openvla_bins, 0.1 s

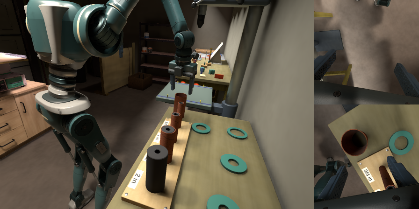R 109 -68 733, 3 85 52, 83 27 -48, 75. L -267 -314 1023, -6 90 43, -81 -29 52, 110. Base. Camera 408, 6 -90 -43

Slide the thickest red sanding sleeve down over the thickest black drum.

130 126 137 129 124 126 174 128 128 128 128 128 128 255 128 128 128
